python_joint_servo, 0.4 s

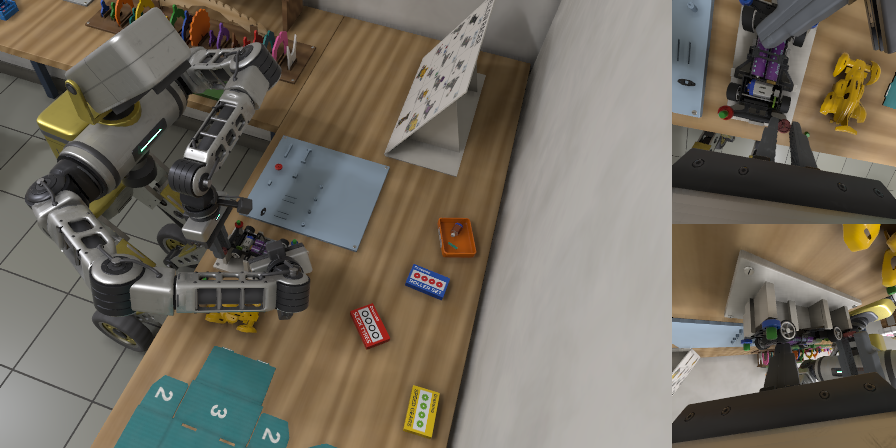R joints 106 28 -114 62 -15 95 -108, 455 -89 72, -55 62 -56, -71 -70 -8, 0. L joints 122 -9 -98 84 112 -81 96, 359 -133 63, 19 -1 -98, 10 -99 3, 17. Torso joints 175. Base. Camera 784 -617 1034, -20 54 -82, 91 41 5
right.servo_j([1.853, 0.489, -1.986, 1.087, -0.258, 1.666, -1.885])
right.gripper.move(0.000)
left.servo_j([2.122, -0.158, -1.704, 1.473, 1.954, -1.414, 1.681])
left.gripper.move(0.017)
torso.move(0.175)
base.move(0.000, 0.000, 0.000)

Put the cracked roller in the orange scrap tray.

right.servo_j([1.833, 0.494, -1.994, 1.093, -0.278, 1.654, -1.900])
left.servo_j([2.119, -0.182, -1.715, 1.452, 1.948, -1.429, 1.663])
left.gripper.move(0.000)
